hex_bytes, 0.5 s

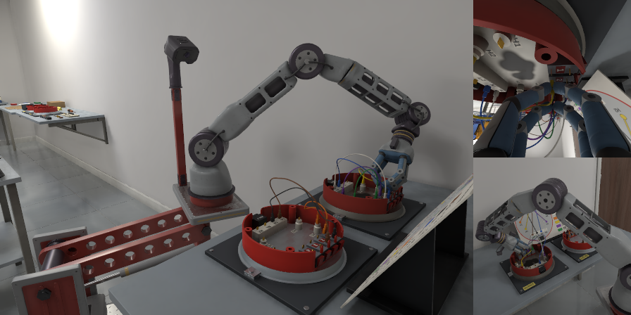R 424 334 860, -50 72 -48, 69 -1 -73, 0, tips 18 -7 145, 18 8 145, -18 9 147, -18 -7 146. Base. Camera 414, -1 27 96, 100 2 0

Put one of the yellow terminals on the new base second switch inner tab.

7A38067B0800800800FFF800800800800800800800800800800800800800800800
